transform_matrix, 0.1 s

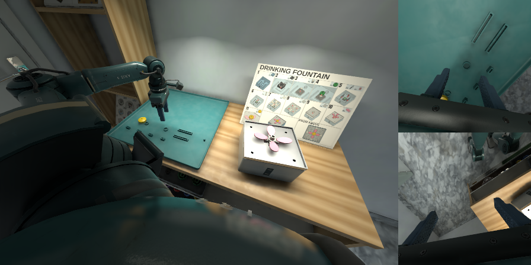R 295 -294 320, 0 0 -100, 0 100 0, 110. L 337 515 102, -1 0 -100, -77 -64 1, 58. Base. Head 43 46. Camera 88 56 484, 51 48 -71, 69 -73 0
right matrix: -1.000 0.001 0.001 0.295 0.001 1.000 0.001 -0.294 -0.001 0.001 -1.000 0.320; gripper: 0.110
left matrix: 0.639 -0.770 -0.009 0.337 -0.770 -0.639 0.000 0.515 -0.006 0.006 -1.000 0.102; gripper: 0.058
base: 0.000 0.000 0.000
head: 0.757 0.795

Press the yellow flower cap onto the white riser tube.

right matrix: -1.000 0.001 0.001 0.295 0.001 1.000 0.000 -0.294 -0.001 0.000 -1.000 0.320
left matrix: 0.658 -0.753 -0.008 0.316 -0.752 -0.659 0.012 0.566 -0.015 -0.002 -1.000 0.095
